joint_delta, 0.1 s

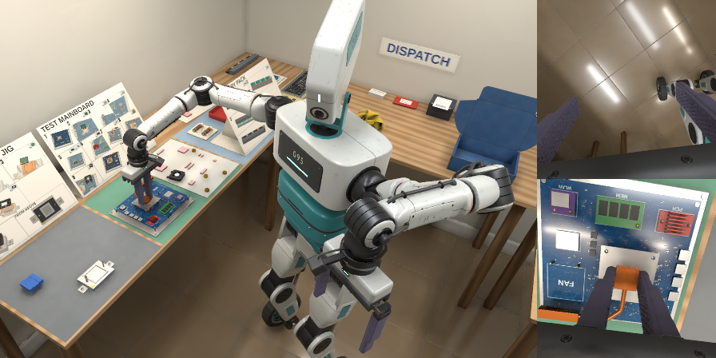R joints 83 67 -97 84 -92 76 79, 471 -449 57, 0 0 -100, 88 48 0, 29. L joints 1 134 7 91 135 -96 6, 362 447 415, 0 0 -100, 0 -100 0, 128. Torso joints 386. Base. Camera 767 748 1146, -44 -63 -64, -84 54 5

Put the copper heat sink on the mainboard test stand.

R499499500497500499498471 B500500500
